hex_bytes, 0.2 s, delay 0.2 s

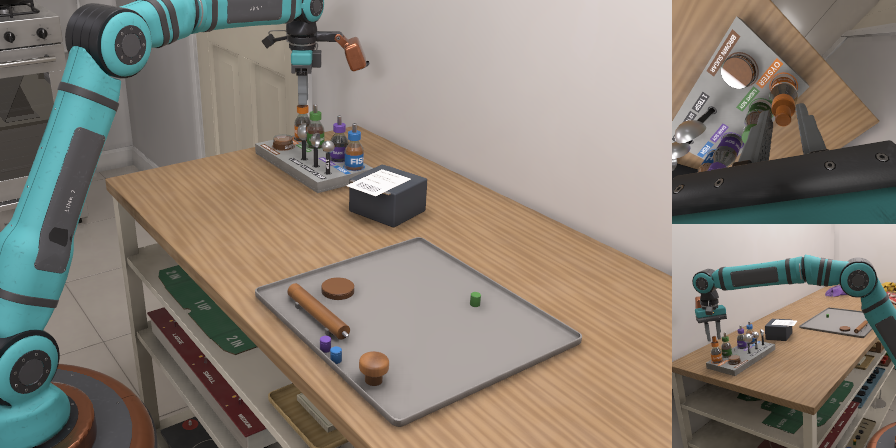R -78 547 1819, 0 100 0, 3 0 100, 29. Base. Camera 680, 0 44 90, 100 0 0

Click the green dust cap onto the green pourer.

7EA7D270B800800800BD6800800800
